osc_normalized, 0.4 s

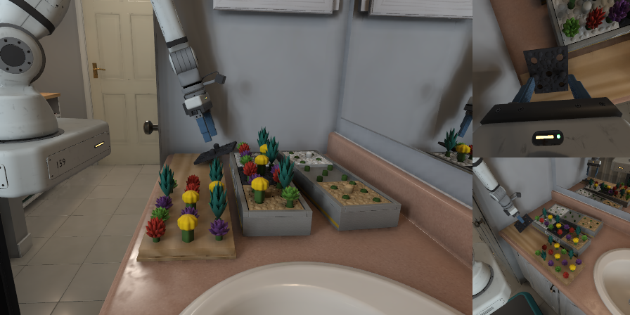R 414 312 91, 34 -1 -94, -4 -100 -1, 69. Base. Camera 577 -630 302, -8 96 -28, 100 9 2

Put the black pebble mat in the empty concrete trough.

[-0.013, 0.027, -0.075, -0.005, -0.060, 0.035, -0.79, 0.000, 0.000, 0.000]
